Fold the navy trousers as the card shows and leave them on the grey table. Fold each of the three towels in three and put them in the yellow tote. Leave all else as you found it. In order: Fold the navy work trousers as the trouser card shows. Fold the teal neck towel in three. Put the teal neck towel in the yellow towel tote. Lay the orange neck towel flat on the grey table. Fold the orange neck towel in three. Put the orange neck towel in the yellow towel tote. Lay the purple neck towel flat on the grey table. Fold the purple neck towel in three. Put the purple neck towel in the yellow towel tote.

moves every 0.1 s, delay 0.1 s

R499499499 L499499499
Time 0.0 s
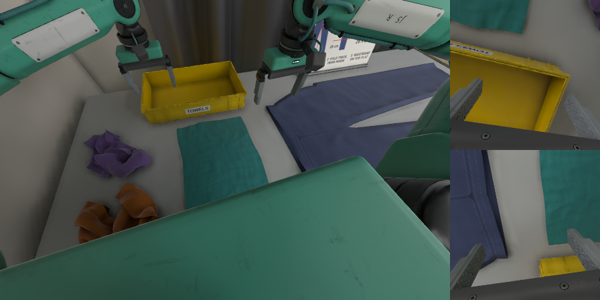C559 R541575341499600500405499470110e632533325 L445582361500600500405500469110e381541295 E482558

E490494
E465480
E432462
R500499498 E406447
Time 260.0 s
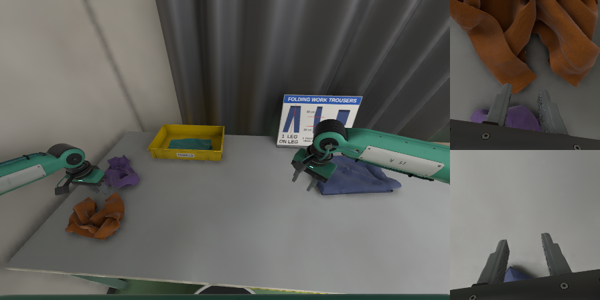C542 R574615331500600500431500573044e653560284 L373643339500600500400500508035e344562254 E500542

L500514499e501501505
L500517498500500500500
L500518498
L500518498
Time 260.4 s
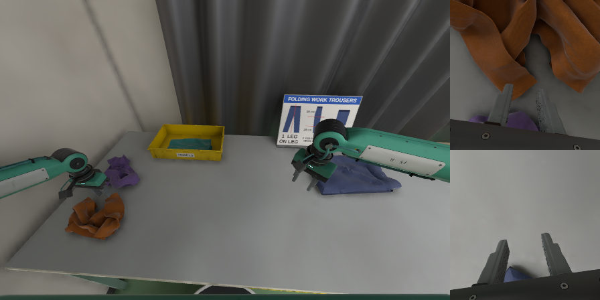C542 R574615331500600500431500573044e653559284 L373649339500600500400500508032e345562256 E500542

L500515498
L500511498
L500505498
hold
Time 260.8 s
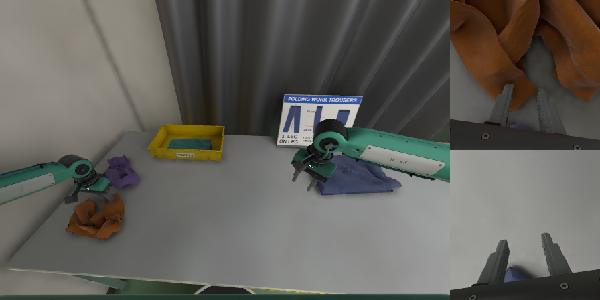C542 R574615331500600500431500573044e653559283 L373655338500600500400500508032e345564257 E500542

hold
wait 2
L501501499
L501502499
L500503499
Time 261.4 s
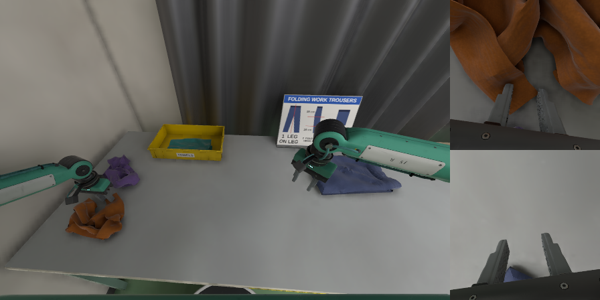C542 R574615331500600500431500573044e653559284 L373656338500600500400500508032e345564257 E500542

L500502500
L501502500
L501503499
hold
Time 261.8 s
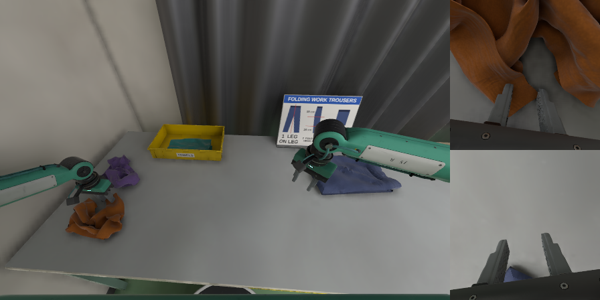C542 R574615331500600500431500573044e653559284 L372657338500600500400500508032e345564258 E500542

hold
hold
L500503499
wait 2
L501503499500500501497
hold
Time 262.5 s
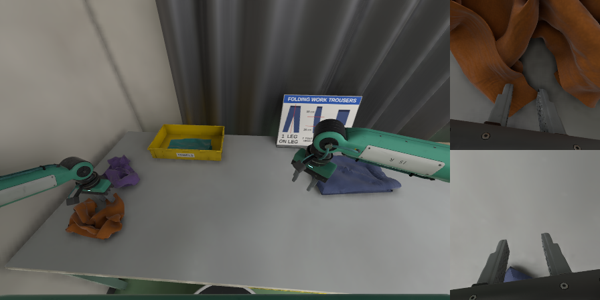C542 R574615331500600500431500573044e653559284 L372657338500600500400500508030e345564258 E500542

L502503499500500501495
hold
L501503499500500500497
L502502499
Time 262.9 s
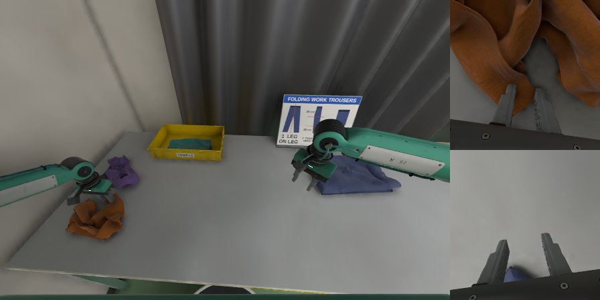C542 R574615331500600500431500573044e653559284 L373657338501600500400501508022e345564258 E500542

L502503499500500501496
hold
L502503499500500501497
L503503499
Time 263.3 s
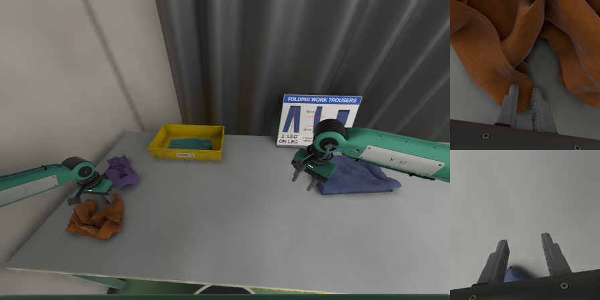C542 R574615331500600500431500573044e653559284 L374657338500600500400500508014e345564258 E500542

L502503499500500500496
L503503499
L502503499500500500497
hold
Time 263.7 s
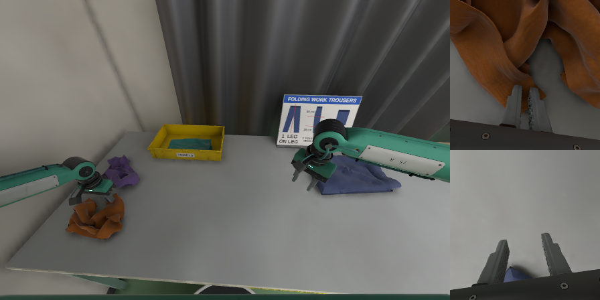C542 R574615331500600500431500573044e653559284 L375657338501600500400501508004e345564259 E500542

L501503499500500501497
L502503499
L502503499
L503503499
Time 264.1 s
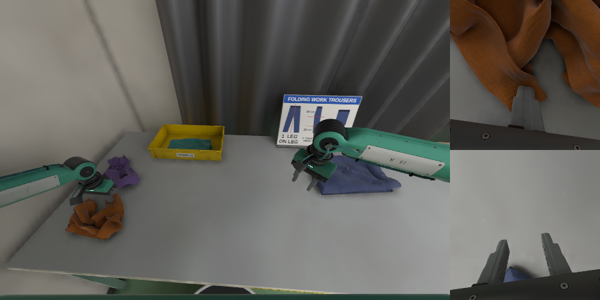C542 R574615331500600500431500573044e653559284 L375657338500600500400500508000e345564259 E500542

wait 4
L503502499
hold
hold
hold
L502500499
L502497499500500499519
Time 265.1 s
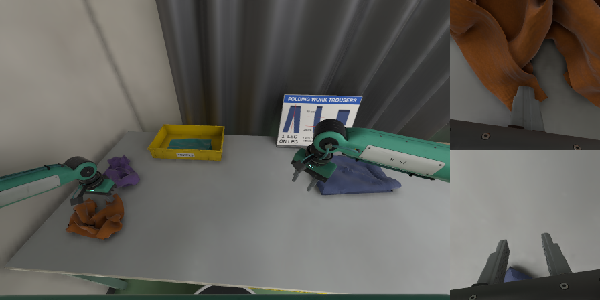C542 R574615331500600500431500573044e653559284 L376657338499600500400499508000e345564259 E500542

L500495499500500497500
L497494500500500496528
L496495501500500496500
L496498501500500496500
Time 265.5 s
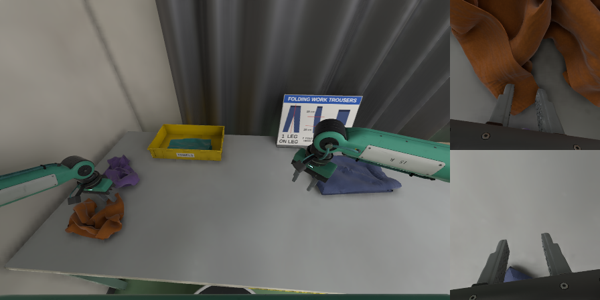C542 R574615331500600500431500573044e653559284 L375655338504600500400504508038e345564257 E500542

L498502500
L499504499
hold
hold
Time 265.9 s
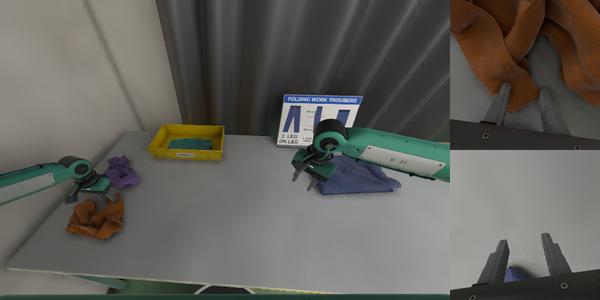C542 R574615331500600500431500573044e653559283 L374656339507600500401507508038e345564257 E500542

hold
L501500499
L501502499
L500503499
L501503499
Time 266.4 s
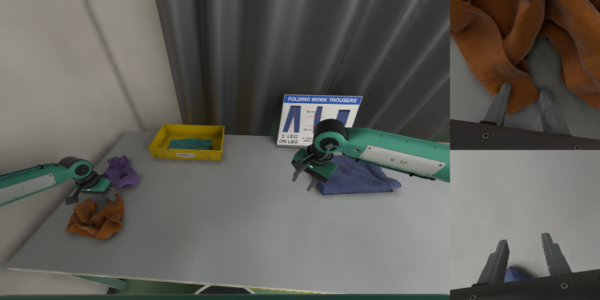C542 R574615331500600500431500573044e653559284 L374657339506600500401506508038e345564257 E500542

hold
hold
hold
hold
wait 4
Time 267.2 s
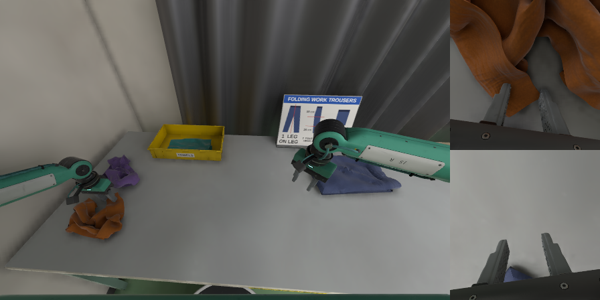C542 R574615331500600500431500573044e653559284 L374657339506600500401506508038e345564258 E500542

L501503499500500499496
hold
hold
hold
L502503499500500499496
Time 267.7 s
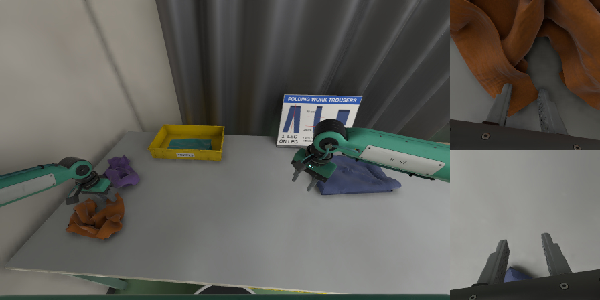C542 R574615331500600500431500573044e653559284 L374657339506600500400506508035e345564258 E500542

hold
L503502499
hold
L503503499500500499496
hold
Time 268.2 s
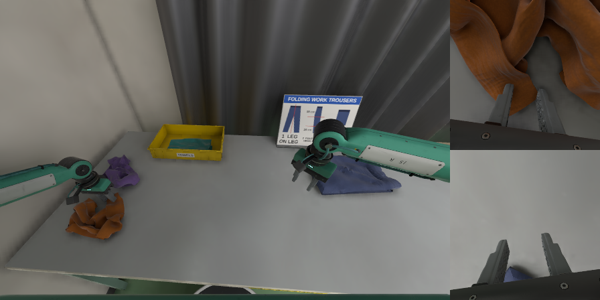C542 R574615331500600500431500573044e653559284 L374657339506600500400506508028e345564258 E500542

L503502499500501499497
hold
L503503499500500499497
hold
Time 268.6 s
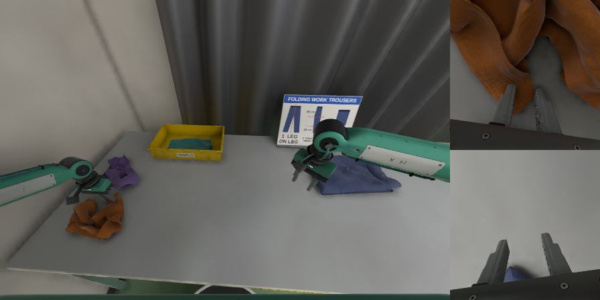C542 R574615331500600500431500573044e653559284 L374657339506600500401506508023e345564258 E500542

L503502498
hold
L503503499500500500497
hold
L503502499499501499497
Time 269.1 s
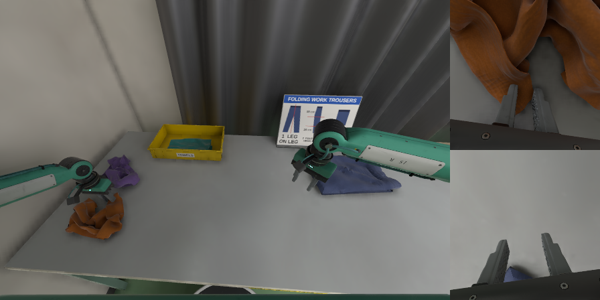C542 R574615331500600500431500573044e653559284 L374657339506600500400506508020e345564258 E500542

hold
L502503499500500500497
hold
L502502498
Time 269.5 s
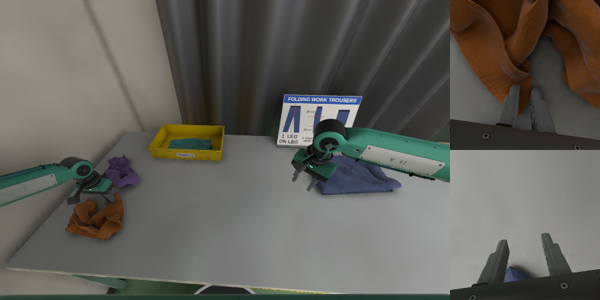C542 R574615331500600500431500573044e653559284 L375657339506600500400506508015e345565258 E500542

L502502498500500499500
L502503499500500499497
hold
hold
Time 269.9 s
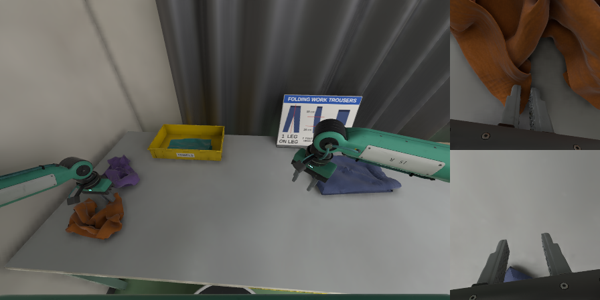C542 R574615331500600500431500573044e653559284 L375657339507600500401507508012e345565258 E500542

L502502499
L502503499500500500497
L502503499500500500497
hold
hold
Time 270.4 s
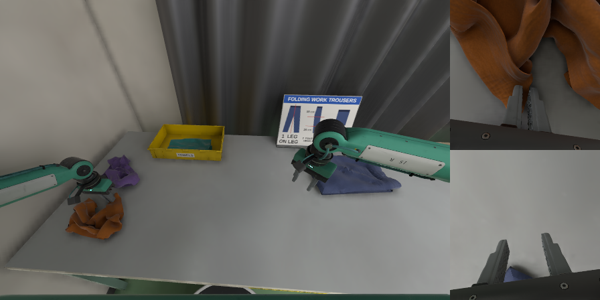C542 R574615331500600500431500573044e653559284 L375657339507600500401506508008e345565258 E500542

L502503499500500500497
hold
L501502498500500500506
hold
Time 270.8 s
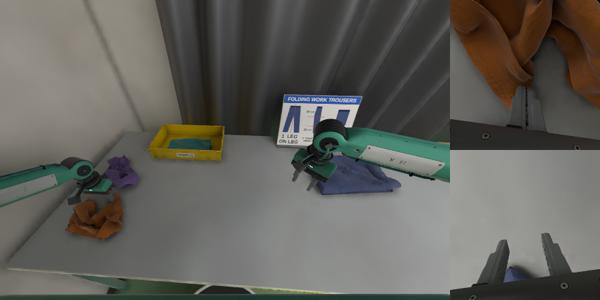C542 R574615331500600500431500573044e653559284 L376657339507600500401507508003e345565258 E500542

L501503499500500500495
L502503499
hold
hold
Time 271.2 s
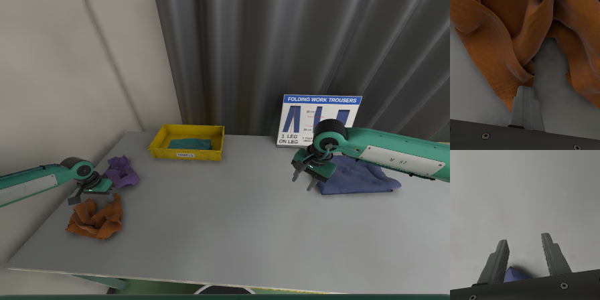C542 R574615331500600500431500573044e653559284 L376657339507600500401507508000e345565258 E500542

hold
hold
hold
hold
L501502498
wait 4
L501498499499500500510
L501493499499500500516
L501487499500500501500
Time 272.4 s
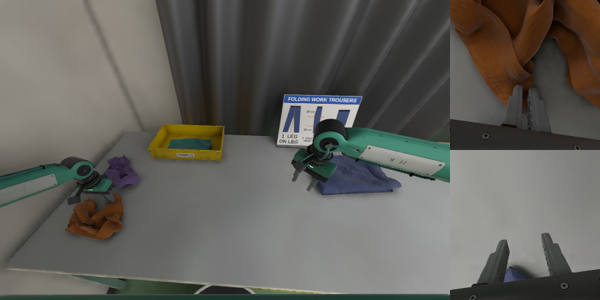C542 R574615331500600500431500573044e653559283 L376655338506600499401506508016e345564257 E500542

L502483498500500502518
L503482496500501503500
L504483495500501504510
L506486495500500503500
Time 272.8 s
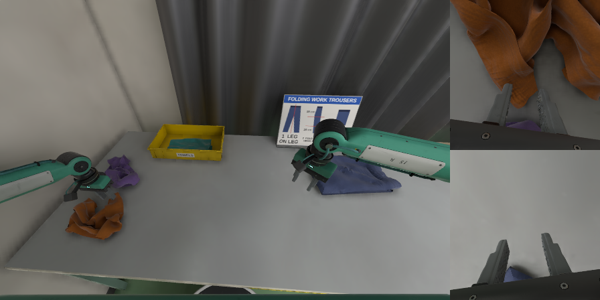C542 R574615331500600500431500573044e653559284 L377649337502600499400502509044e344563255 E500542

L506489496500500502500
L503494497
L501498498500500501500
hold
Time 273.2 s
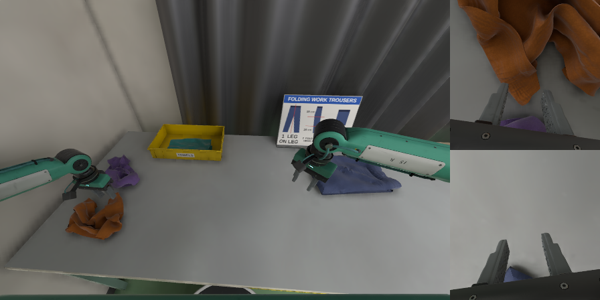C542 R574615331500600500431500573044e653559284 L378646336500600499400500508044e344563255 E500542

L501499499
hold
L500502500500502500500
L500506500500504499500
L500509500500505499500
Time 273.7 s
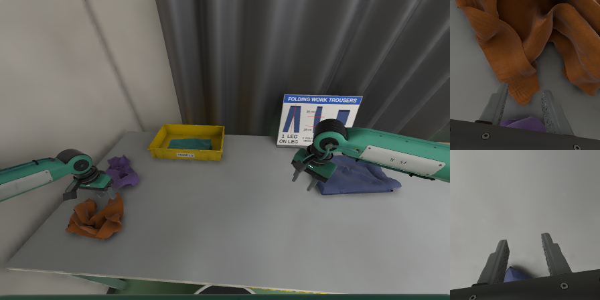C542 R574615331500600500431500573044e653559284 L378648336501600499401501512044e344563255 E500542

L500511501501506499497
L500512501501507499500
L500511501500507499500
L500510500500506500500
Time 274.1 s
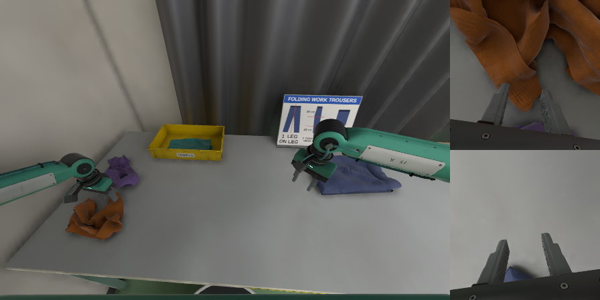C542 R574615331500600500431500573044e653559284 L378653337502600499402502521041e345564257 E500542

L500507500500505500500
L500503500
hold
hold
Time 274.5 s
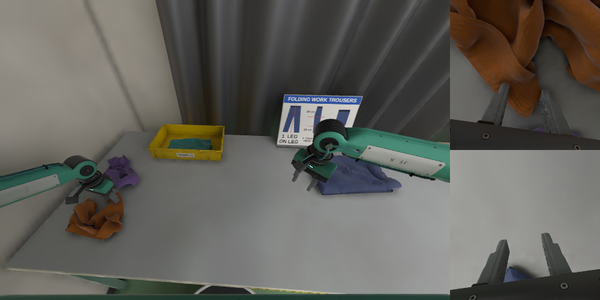C542 R574615331500600500431500573044e653559284 L378655337502600499403502525041e345565258 E500542

hold
L500501499
L500503499
L501504499
L501504499
L501504499
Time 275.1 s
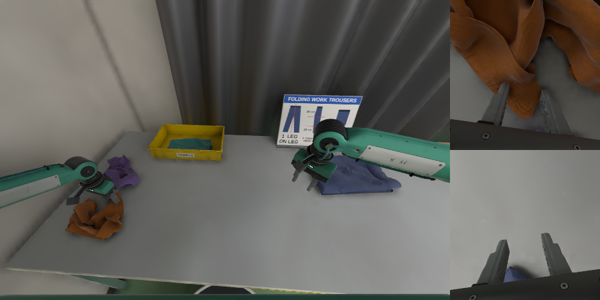C542 R574615331500600500431500573044e653559283 L378657337502600499403502525041e345565258 E500542

L500504499
hold
hold
hold
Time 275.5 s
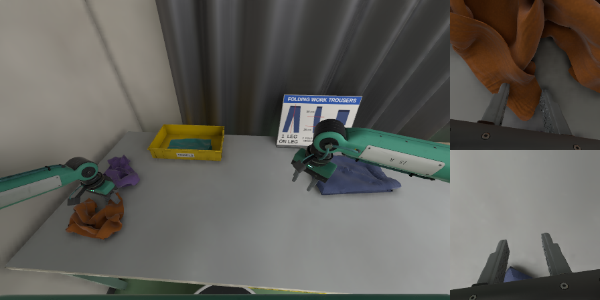C542 R574615331500600500431500573044e653559284 L378657338502600499403502525041e345565259 E500542

hold
hold
L500504499500500500497
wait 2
L500503499
L500503499500500500494
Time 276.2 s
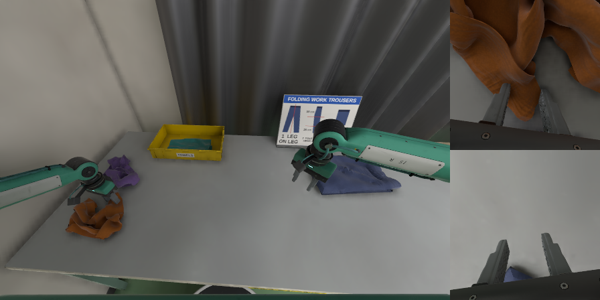C542 R574615331500600500431500573044e653559284 L378657338502600499403502525039e345565259 E500542

hold
hold
L500504499
L500504499501500500496
hold
